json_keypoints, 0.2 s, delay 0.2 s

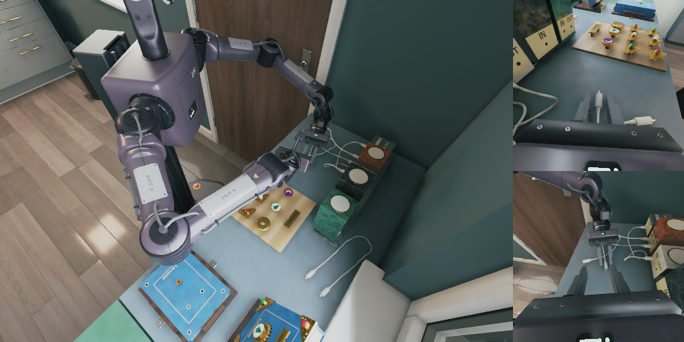R 504 -45 165, 22 79 -57, 96 -27 0, 40. L 558 58 17, -20 -80 -57, -97 24 0, 27. Base. Camera 448 -638 835, -9 59 -80, 99 16 0
{"right": {"points": [477.6, -139.4, 233.5, 475.3, -36.5, 164.8, 533.4, -53.1, 164.6]}, "left": {"points": [581.3, 153.0, 86.3, 535.1, 63.2, 17.4, 580.3, 51.9, 17.6]}, "base": [0.0, 0.0, 0.000]}

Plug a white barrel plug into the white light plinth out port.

{"right": {"points": [477.7, -139.3, 233.7, 475.2, -36.4, 164.9, 533.4, -53.0, 164.7]}, "left": {"points": [581.7, 153.9, 86.7, 547.6, 61.2, 17.8, 568.0, 56.0, 17.8]}}
